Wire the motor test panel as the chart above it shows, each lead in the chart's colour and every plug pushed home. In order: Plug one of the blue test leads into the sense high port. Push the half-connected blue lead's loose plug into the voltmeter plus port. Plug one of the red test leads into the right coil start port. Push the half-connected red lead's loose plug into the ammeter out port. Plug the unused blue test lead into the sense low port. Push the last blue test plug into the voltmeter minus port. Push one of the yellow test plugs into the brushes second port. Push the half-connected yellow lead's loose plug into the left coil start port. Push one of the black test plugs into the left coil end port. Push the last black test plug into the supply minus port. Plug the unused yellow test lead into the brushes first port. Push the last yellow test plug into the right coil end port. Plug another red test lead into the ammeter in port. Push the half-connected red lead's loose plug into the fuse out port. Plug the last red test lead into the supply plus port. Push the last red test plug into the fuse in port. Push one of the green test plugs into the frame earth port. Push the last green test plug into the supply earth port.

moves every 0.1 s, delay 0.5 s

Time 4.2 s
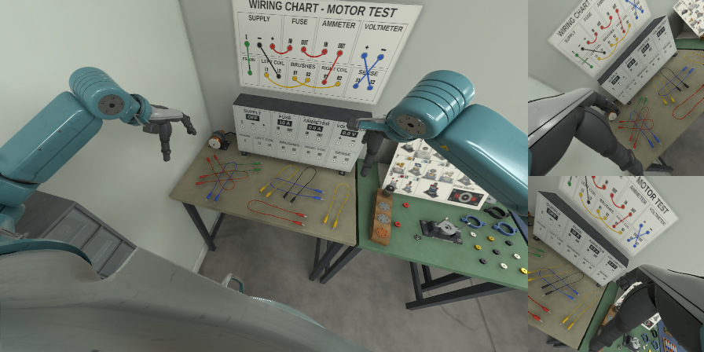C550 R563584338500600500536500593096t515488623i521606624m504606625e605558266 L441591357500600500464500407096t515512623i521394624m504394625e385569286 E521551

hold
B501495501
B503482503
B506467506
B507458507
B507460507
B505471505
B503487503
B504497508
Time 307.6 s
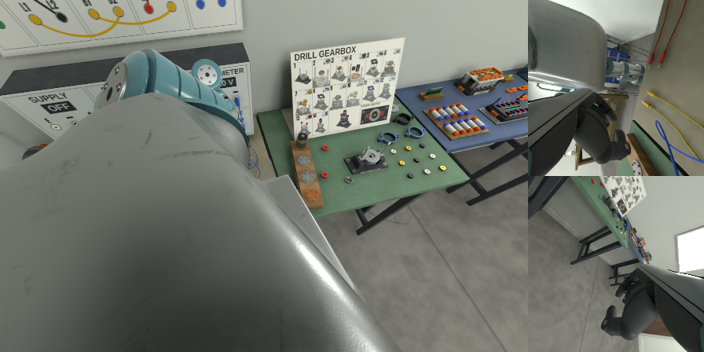C561 R611608175537592486537500593011t518528606i517566608m506543574e529596138 L499609333553584497507499600012t517472607i518434608m506456574e424575316 E571561

hold
L499503494500505501500
L498506488500511501500
L497510483501520502500
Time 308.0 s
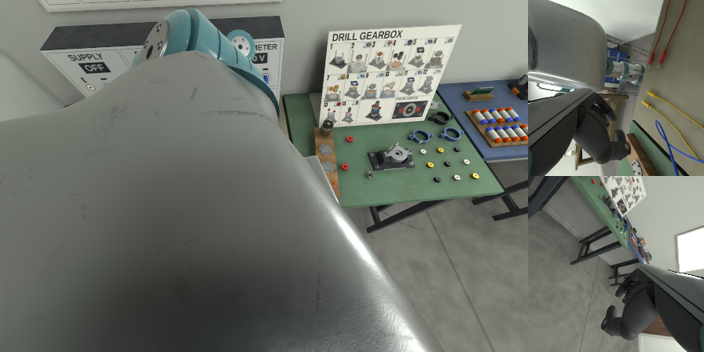C563 R607607168536592483543500590011t518528606i517566608m506543574e522596137 L506609334553584494513499599012t517472607i518434608m506456574e430575322 E575563

L496514482501527503500
L495516485501532504500e512482537
L493517489502533504500e516479541
L492518492503534504500e521478542
L493517493503534503500e527477542
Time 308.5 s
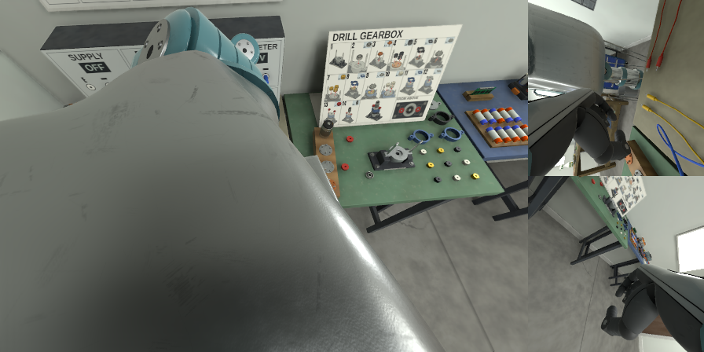C563 R607607168536592483543500590011t518528606i517566608m506543574e522596137 L505611329550585486529499596012t517472607i518434608m506456574e431574325 E575563

L494517494503534503500e532480539
L494518494503534502500e538478538
L493518494504533502500e540481533
L492519494504531502500e535496520
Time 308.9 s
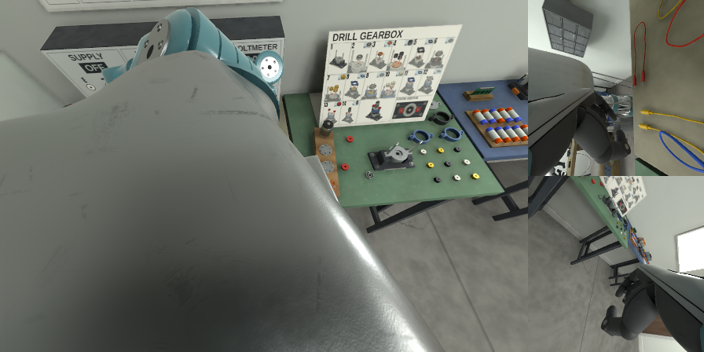C563 R607607168536592483543500590011t518528606i517566608m506543574e522596137 L502619323534589468570499571012t517472607i518434608m506456574e438567340 E575563

L493522493503525501500e526512506
L495525491502518500500e519518499
L497522491501510500500e513515498
L499517493e506511497
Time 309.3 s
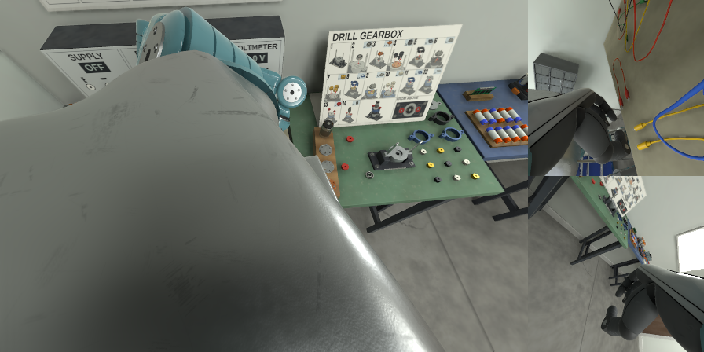C563 R607607168536592483543500590011t518528606i517566608m506543574e522596137 L498626320512591461596500528012t517472607i518434608m506456574e453558356 E575563

L499509496500501500500
L499503499
hold
L500500500
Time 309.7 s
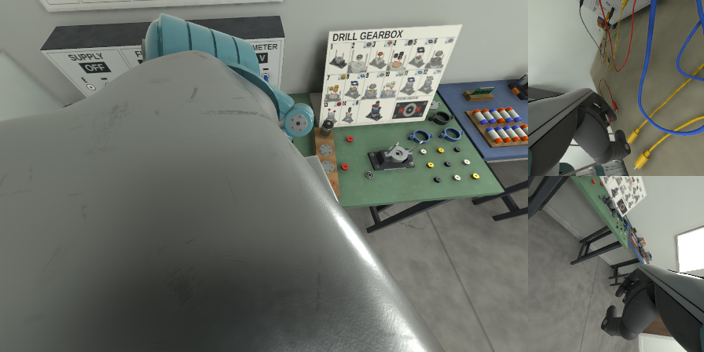C563 R607607168536592483543500590011t518528606i517566608m506543574e522596137 L496636317500593462600500500012t517472607i518434608m506456574e462563358 E575563

hold
hold
hold
L500510498500499501500
L500520496500498501500
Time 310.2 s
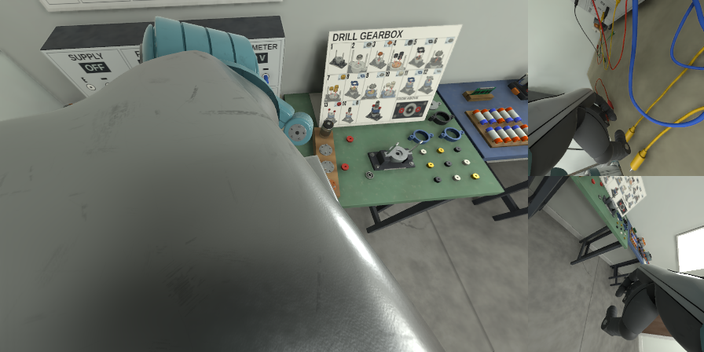C563 R607607168536592483543500590011t518528606i517566608m506543574e522596137 L496639316500593462600500499012t517472607i518434608m506456574e462565357 E575563

L500522497
L500517499
L501511499
L500507498
L500504495
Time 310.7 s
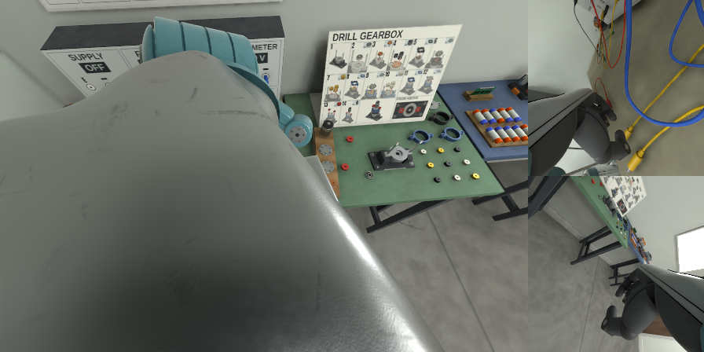C563 R607607168536592483543500590011t518528606i517566608m506543574e522596137 L495643315500593462600501501012t517472607i518434608m506456574e463569355 E575563

L500502491
L500502492t500499500e504501501
L500504496e505499503
hold
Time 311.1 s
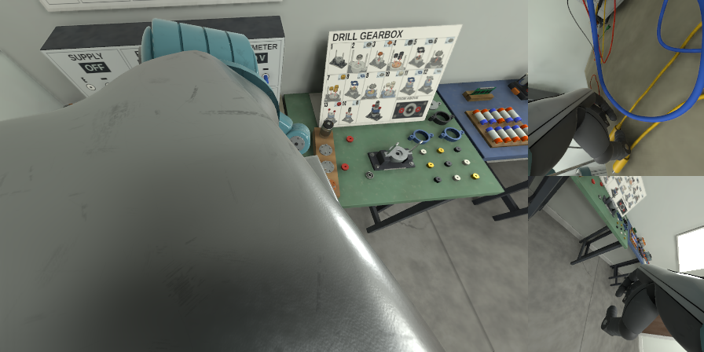C563 R607607168536592483543500590011t518528606i517566608m506543574e522596137 L496648315500593462600501501012t517472607i518434608m506456574e463572353 E575563

L500503499500500500500i499500500
hold
hold
Lt500495500i500504501
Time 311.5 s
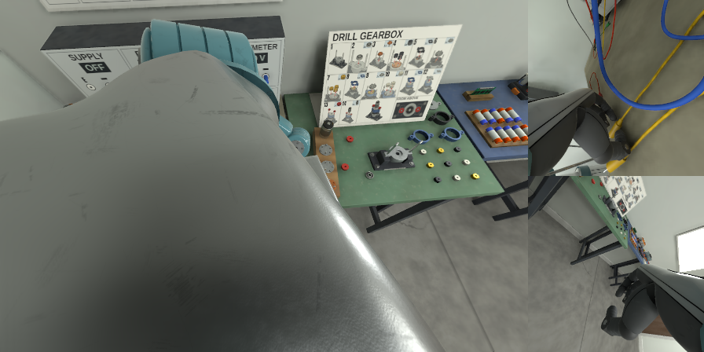C563 R607607168536592483543500590011t518528606i517566608m506543574e522596137 L496649312500593463600500501011t517472606i518435607m506456574e464572353 E575563

hold
Li501504501
Li501504501
Li500504501
Lt501498500i500504501
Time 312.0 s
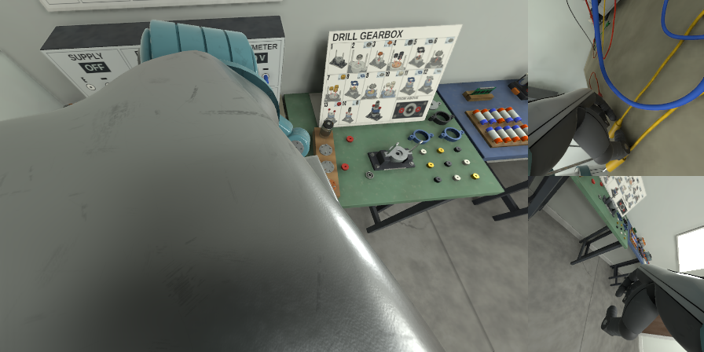C563 R607607168536592483543500590011t518528606i517566608m506543574e522596137 L496649312501593463600500501011t517471606i518435607m506456574e464572353 E575563

Lt501499500i500499501
Lt501498499i500502499m500500499
Lt501495497i501506497m500500497
Lt502492496i502509496
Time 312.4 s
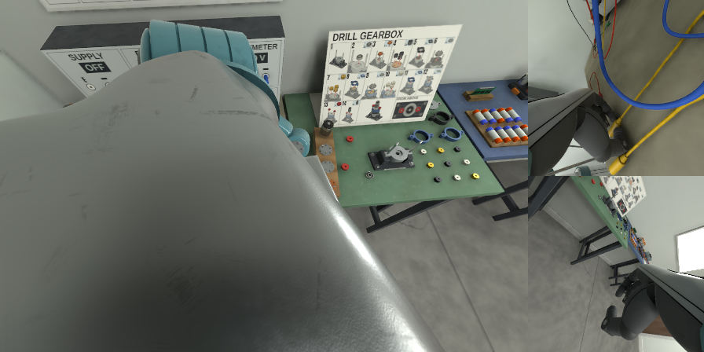C563 R607607168536592483543500590011t518528606i517566608m506543574e522596137 L495649312500593463600501501004t517467606i519440607m506456574e464572353 E575563

Lm500500497
Lt501492496i502509496m500500497e495506494
Lm500500497e492510490
L501501501m500500497e492509490
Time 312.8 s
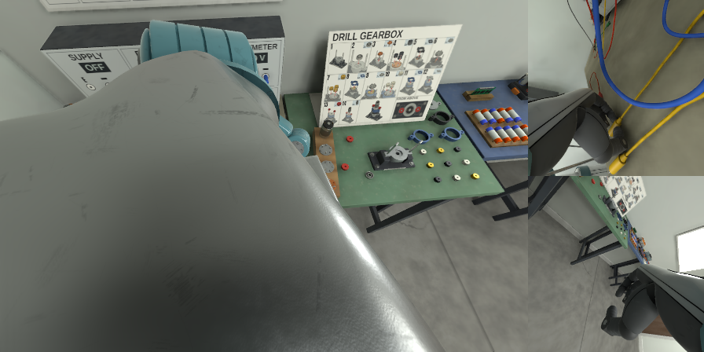C563 R607607168536592483543500590011t518528606i517566608m506543574e522596137 L495649312500593463600501501002t517465606i518441606m506456573e464573353 E575563

L501498501m500500497
L501491502
L500479503t500494497i500507497m500500497
L498467505500498500500t499497499i499504499m500500497
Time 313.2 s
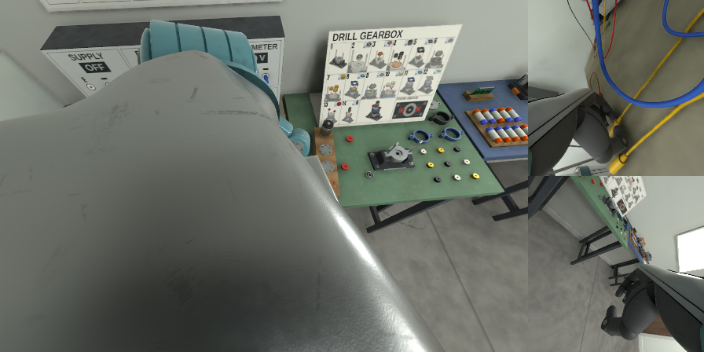C563 R607607168536592483543500590011t518528606i517566608m506543574e522596137 L495649312500593462600501501001t518465605i520442606m506456569e462574351 E575563

L495456509500493500500e493459521
L492454511500490500500i500505498m500499498e494445524
L492462508499490500500t501495498i501506497e495447519
L494471504499491500500t501493497i501507496e488467506
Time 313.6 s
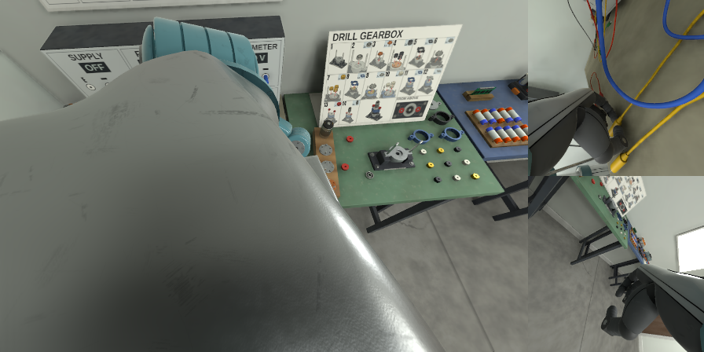C563 R607607168536592483543500590011t518528606i517566608m506543574e522596137 L496646312500593463600500501001t518465605i520442607m506456566e461573352 E575563

L494475503499491500500t501492496i502508495e473490491
L493476504500490500500t501491496i502509495e464508479
L491471507500487500500e457517468
L487460510500481500500t501490496i502510495e450515459
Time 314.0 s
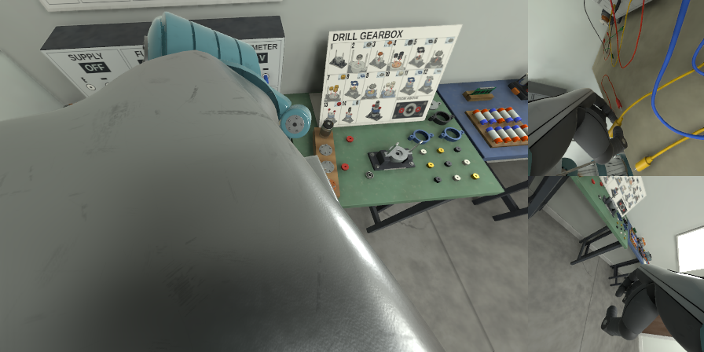C563 R607607168536592483543500590011t518528606i517566608m506543574e522596137 L494628316504593463599500511001t517465606i518442607m506456563e459553361 E575563

L481457512500475501500e452510454
L477467513500472501500e457504453
L477480514499470500500
L477492515499468500500
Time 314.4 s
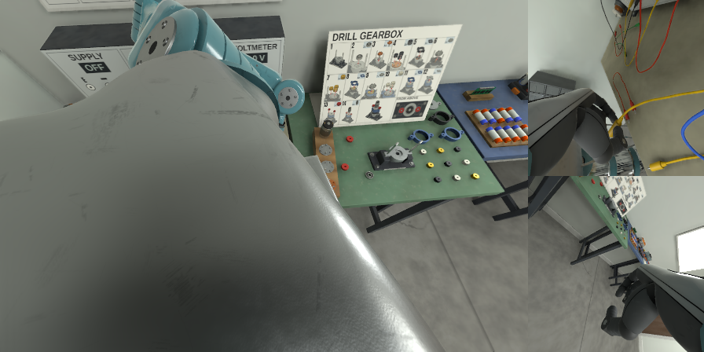C563 R607607168536592483543500590011t518528606i517566608m506543574e522596137 L491617317510593464597500526001t518465606i519442607m506455562e444553353 E575563

L476499516500467500500
L475501516500467500500
L476500515500467500500
L476500515500467500500
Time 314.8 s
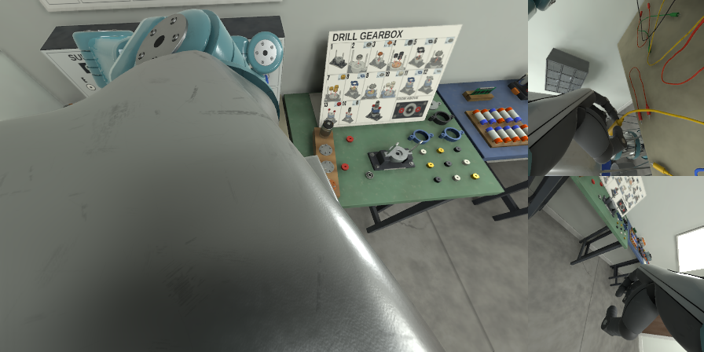C563 R607607168536592483543500590011t518528606i517566608m506543574e522596137 L484602323522593470581500558000t517464606i521443608m506455562e426556333 E575563

L476500516500467500500t502491496i499510494e494506465
L476501516500467500500e498512466
L476501515500467500500e499508470
L476500516501467500500e499503474
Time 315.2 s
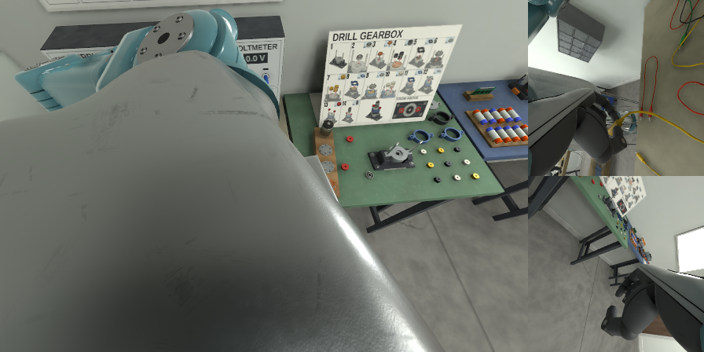C563 R607607168536592483543500590011t518528606i517566608m506543574e522596137 L474601330535592483544500590000t517464606i521443608m506455562e417556314 E575563

L476500516501467500500
L476500516500467500500
L476500516500468500500
L476500516501468500500
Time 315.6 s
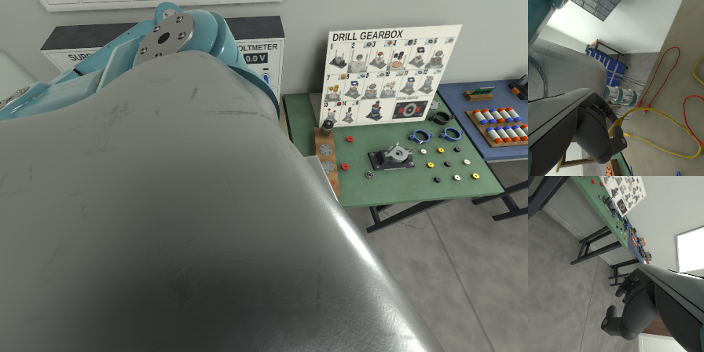C563 R607607168536592483543500590011t518528606i517566608m506543574e522596137 L464601338539592501497500600001t518464606i518442608m506455562e415559300 E575563

L475501516501467500500t501492496i502509494e507513481
L475502516501467500500t501495498i501506496e509517483
L476508516501468500500t501496499e512521485
L477519515500469500500t501497499i501505497e515525488
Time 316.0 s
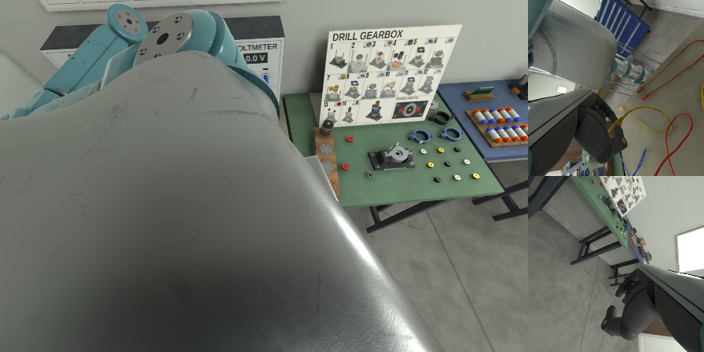C563 R607607168536592483543500590011t518528606i517566608m506543574e522596137 L453600345534592520450500586001t518464606i518443608m506455562e415560290 E575563

L478533514500470500500e521533491
L478547514501472500500t500495497i501506496e532544496
L480552515501474501500t500493497i501507496e539549505
L483549517500477501500t500492496i501508496e535540511
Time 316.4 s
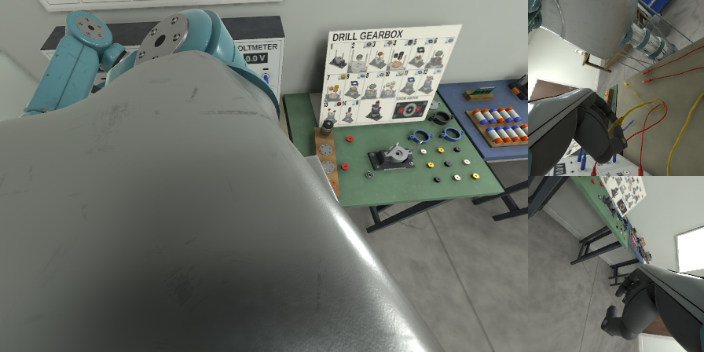C563 R607607168536592483543500590011t518528606i517566608m506543574e522596137 L442601353521592534415500553001t518465606i518442608m506455562e419566283 E575563

L487538521500483501500t501491496i502509495e524525516
L491523525500490501500t501490495i502510494e511512521
L495511525501496501500e503504521
L498504519
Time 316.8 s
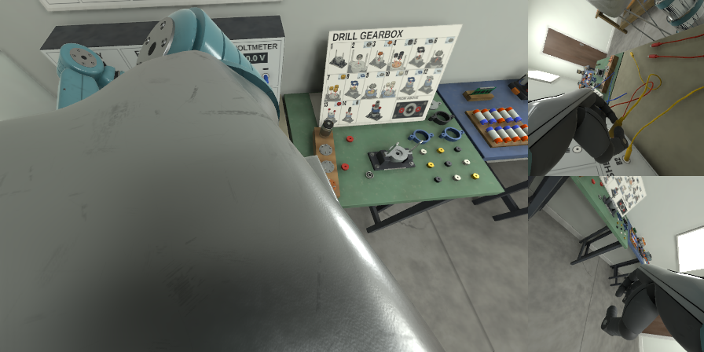C563 R607607168536592483543500590011t518528606i517566608m506543574e522596137 L432617359506591540401501513002t518466607i518443607m506455562e431583282 E575563

L499501512t500493497i502508496
Lt499496498i501505497
L500499501
hold
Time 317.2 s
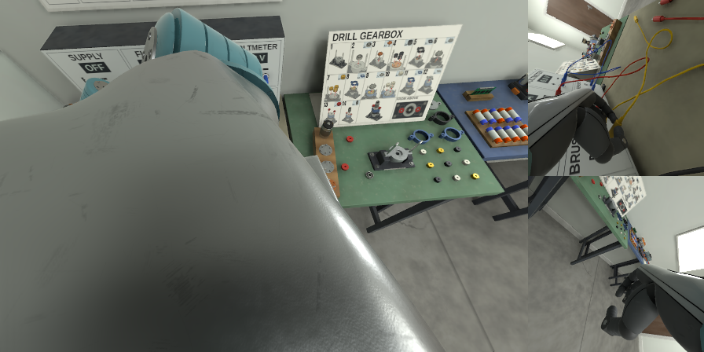C563 R607607168536592483543500590011t518528606i517566608m506543574e522596137 L426631368497591540400500491001t518465606i518443607m506455562e437590290 E575563

hold
hold
hold
hold
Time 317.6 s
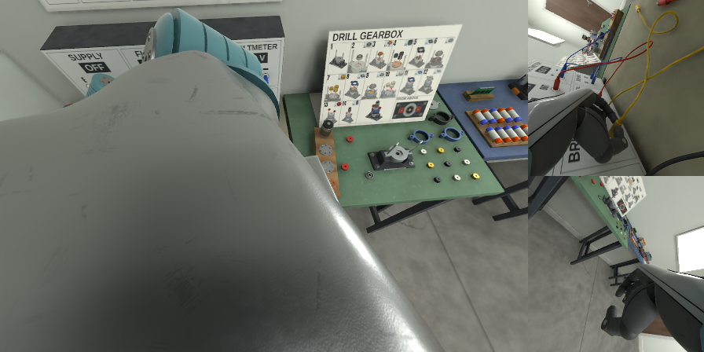C563 R607607168536592483543500590011t518528606i517566608m506543574e522596137 L426631372496591541400500491002t518465606i519443607m506455562e436589293 E575563

L500501501
L500503502
L500504503500501500500
L500504503500502500500
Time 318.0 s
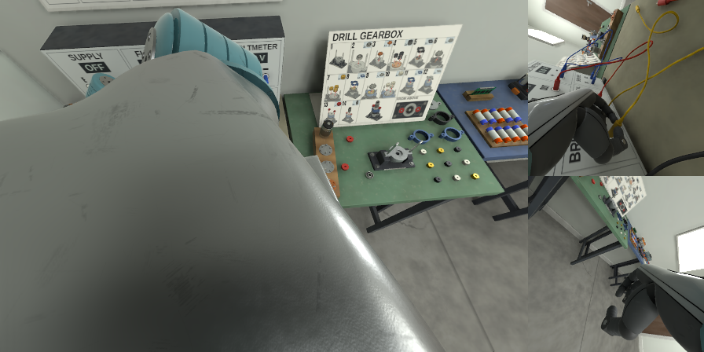C563 R607607168536592483543500590011t518528606i517566608m506543574e522596137 L426631372496591541400500491002t517466606i518443607m506455562e436589293 E575563

L500504504
L500502505
L500500506
L499499506
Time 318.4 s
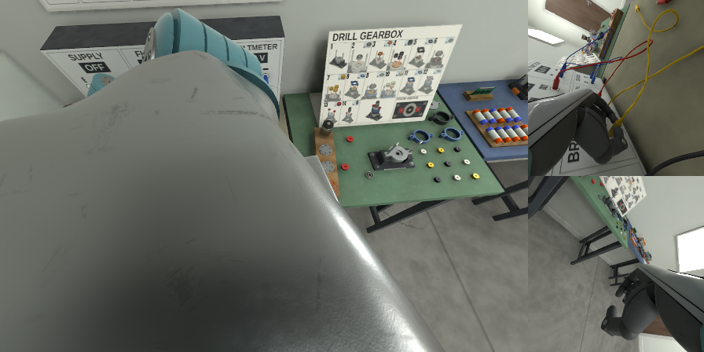C563 R607607168536592483543500590011t518528606i517566608m506543574e522596137 L426632373496591541400500492002t517466606i518443607m506455562e436589294 E575563

L499498505
L500497504
L500496504
Lt500494498i501506496
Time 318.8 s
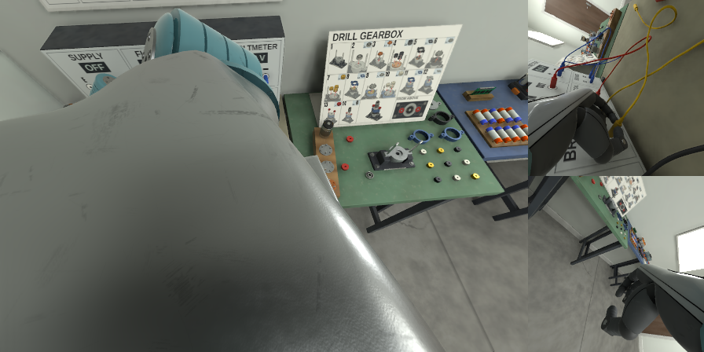C563 R607607168536592483543500590011t518528606i517566608m506543574e522596137 L426633375497591541400500493002t517466606i518443607m506455562e436589296 E575563

Lt500493497i502507496
L500499502t500492496i502508495
Lt500491496i502509495
L500499502500501500500t500488494i502512493m500500501
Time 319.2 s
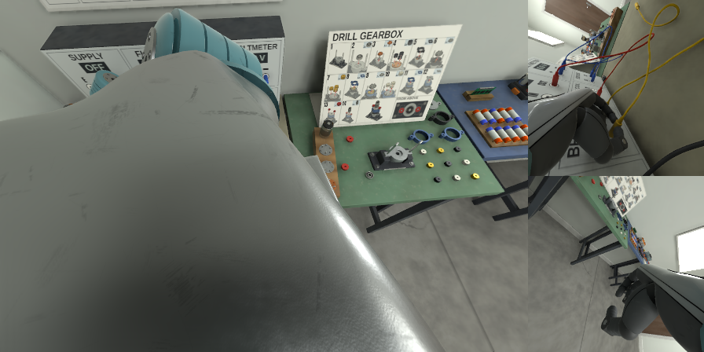C563 R607607168536592483543500590011t518528606i517566608m506543574e522596137 L426632377497591541400500493002t518466606i518443607m506455562e436589298 E575563

L500499504t501480489i503518487
L499499507500502500500t502475484i505523483
L498499508500503500500i505523482
L498500508500503500500t502475483
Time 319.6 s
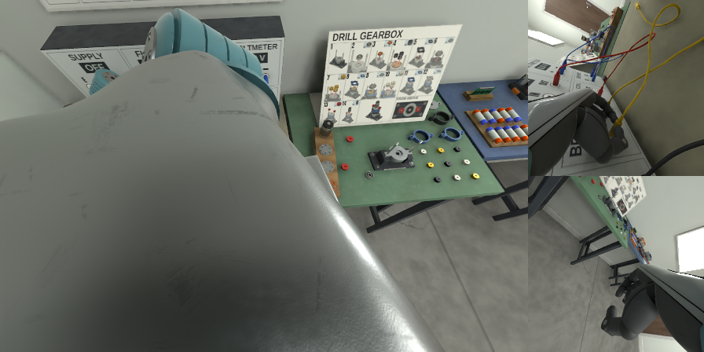C563 R607607168536592483543500590011t518528606i517566608m506543574e522596137 L426632377497591541400500493001t518465606i520443607m506455562e436588298 E575563

L499499510501503500500i505524481
L499498511501503500500m500500499
L499497512501503500500
L498497514501503500500t502476483i505524483
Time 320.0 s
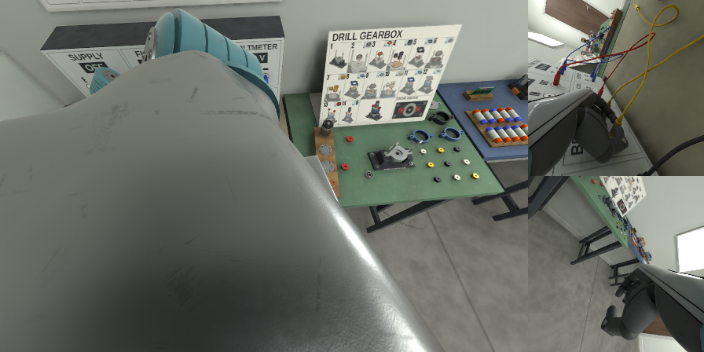C563 R607607168536592483543500590011t518528606i517566608m506543574e522596137 L425632378498591540400500496001t519464606i519442607m506455563e435588300 E575563

L498498515501503500500
L499499513501502501500
L499498513
L499498512502501500500
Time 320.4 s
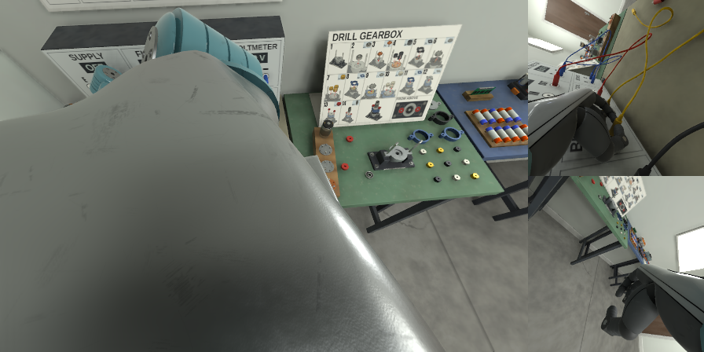C563 R607607168536592483543500590011t518528606i517566608m506543574e522596137 L425632379500592540400500500000t521463605i519442607m506455563e434586303 E575563

hold
hold
L500498511501499500500 E498500
E485500
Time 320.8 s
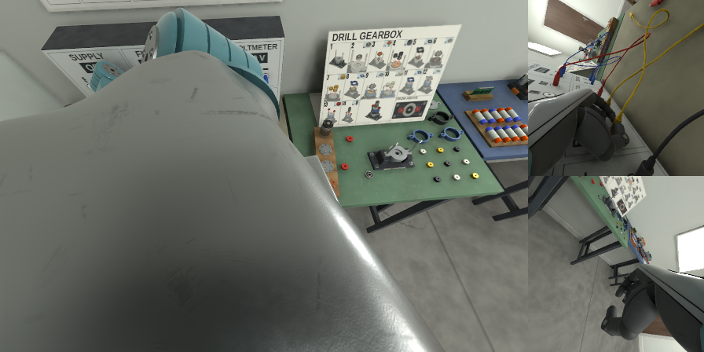C563 R607607168536592483543500590011t518528606i517566608m506543574e522596138 L425632381501592540400500504000t523462604i519442608m506455562e433585306 E575563

E458500
E424500
E393500
E373500
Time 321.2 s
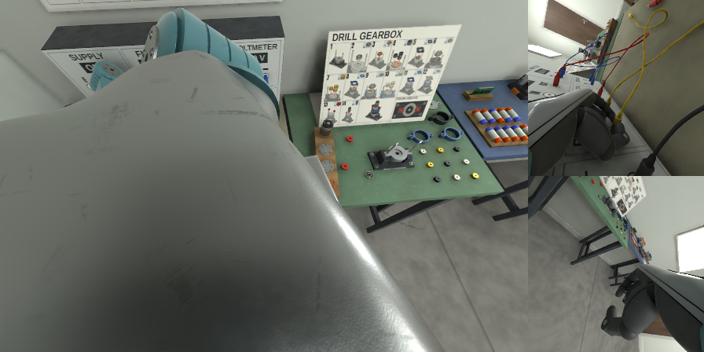C563 R607607168536592483543500590011t518528606i517566608m506543574e522596138 L424632381502592540400500505000t523462604i518442608m506455562e433585306 E574563

E366500
E374500
E397500
E431500
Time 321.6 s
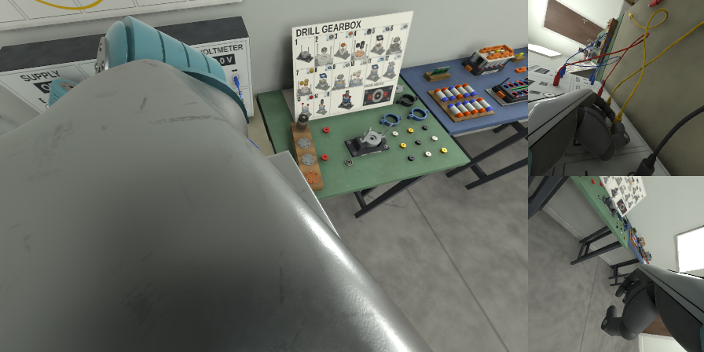C563 R621607199539592494517500599011t518528606i517566608m506543574e548596147 L388632355491592539403500478000t523462604i518442608m506455562e416585285 E559563

hold
hold
hold
hold
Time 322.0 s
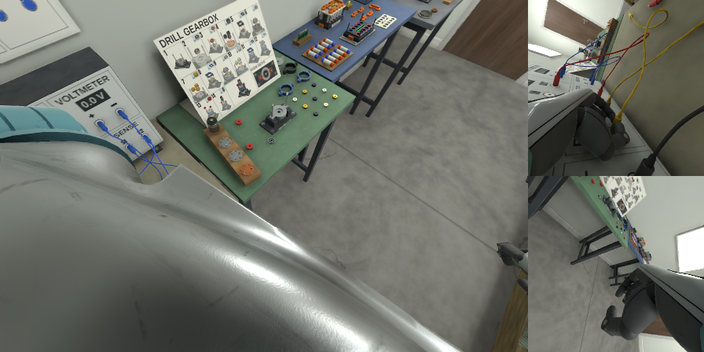C563 R622607268537592515463500593011t518528606i517566608m506543574e587596185 L342632278472592529429500430000t523462604i518442608m506455562e402585233 E527563

hold
hold
L499501501500500500500
hold
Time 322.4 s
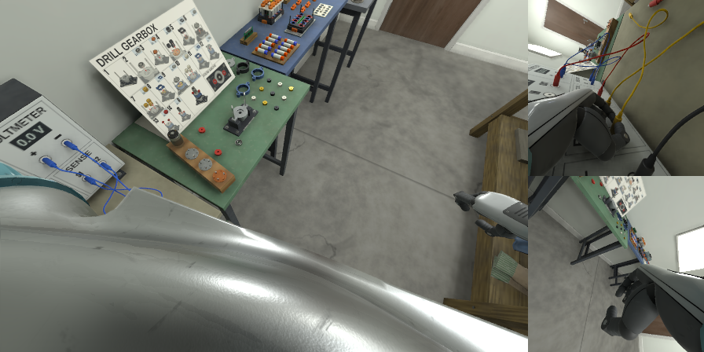C563 R617607283534592519451500587011t518528606i517566608m506543574e592596196 L338632258469592525438500421000t523462604i518442608m506455562e403585221 E520563

hold
hold
L497501502
L500500500500500500500
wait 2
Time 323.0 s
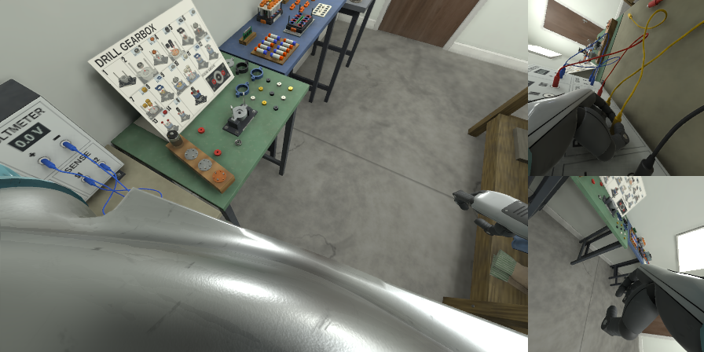C563 R617607283535592519451500587011t518528606i517566608m506543574e593596196 L338632257469592525438500422000t522462604i518442608m506455562e404585220 E520563

hold
L498500501t500485490i504517489
L493499504500499500500t500496498i501505498
L490498506500499501500t500501500i500500501
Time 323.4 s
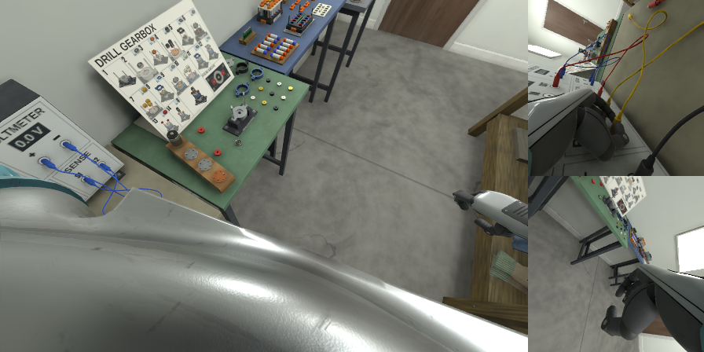C563 R617607283535592519451500587011t518528606i517566608m506543574e593596196 L339632257469592525438500422000t522462605i518442608m506455562e405585220 E520563

L491498506t499502500i500499500
Lt499502500i500499499
L496500503t499502501i500499499
Lt498507501i499494499m500500502
Lt496508501i499494499m501500505
